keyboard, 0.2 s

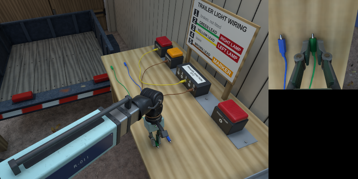R 76 723 433, 10 97 -24, -92 0 -40, 13. Base. Camera 1592, -2 68 73, 100 3 0

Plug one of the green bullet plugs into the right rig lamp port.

> r4 x13
